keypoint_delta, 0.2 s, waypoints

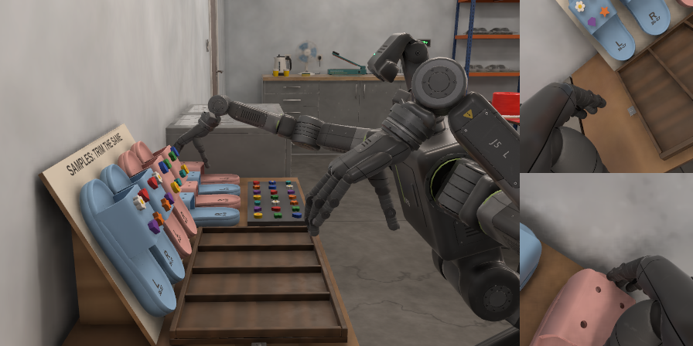R -233 375 1644, 0 100 0, -100 0 4, 96, tips 15 -12 123, 21 106 124, 4 106 125, -13 107 122, -28 104 102. L 135 247 701, 0 100 0, 100 0 2, 96, tips 15 12 123, 21 -106 124, 4 -106 125, -13 -107 122, -28 -104 102. Base. Camera 432, 0 24 97, 100 0 0

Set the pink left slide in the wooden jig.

R500500500500500500500500500t500503501i500497501m500497500r500497500l500498501 L500500500500500500500500500 B500500500
